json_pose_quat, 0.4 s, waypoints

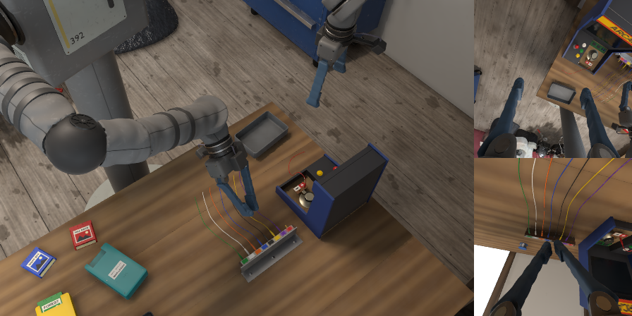R 578 -3 96, 63 -13 -77, -9 97 -24, 6. L 547 324 248, 0 0 -100, 12 -99 0, 124. Camera 897 -408 1069, -37 42 -83, 75 66 0
{"right": {"position": [0.578, -0.003, 0.096], "rotation": [0.327, -0.083, 0.936, -0.100], "gripper": 0.006}, "left": {"position": [0.547, 0.324, 0.248], "rotation": [0.000, -0.998, -0.058, 0.000], "gripper": 0.124}}

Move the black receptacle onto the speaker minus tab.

{"right": {"position": [0.607, -0.003, 0.048], "rotation": [0.380, 0.092, 0.920, -0.039], "gripper": 0.008}}
